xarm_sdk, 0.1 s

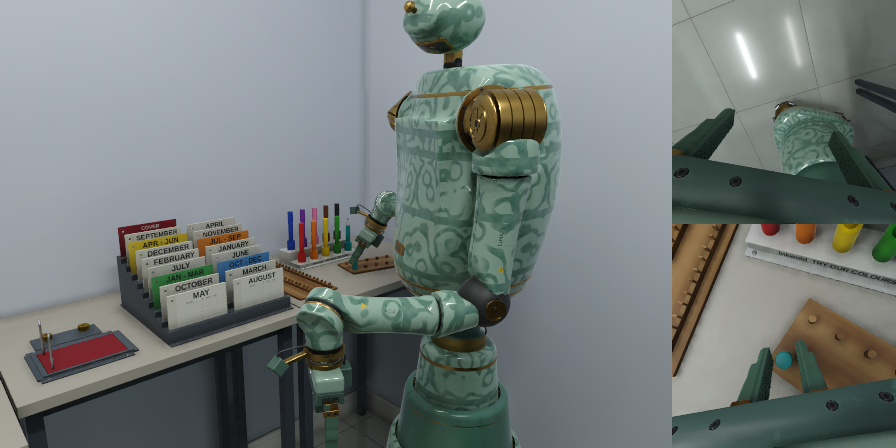R 141 -497 844, 44 -23 -87, -47 -88 0, 28. L 355 247 775, 0 0 -100, 0 -100 0, 110. Base. Camera 474 1032 1321, -17 -96 -23, -98 18 -1
right.set_servo_cartesian([140.8, -496.5, 843.9, -179.9, -30.0, -28.0])
right.set_gripper_position(215)
left.set_servo_cartesian([355.0, 247.4, 774.7, -180.0, 0.0, 0.0])
left.set_gripper_position(850)
base.move(0.0, 0.0, 0.0)

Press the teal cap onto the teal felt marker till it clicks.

right.set_servo_cartesian([139.9, -496.4, 835.6, -180.0, -29.9, -28.0])
left.set_servo_cartesian([354.9, 247.5, 774.8, -180.0, 0.0, 0.0])
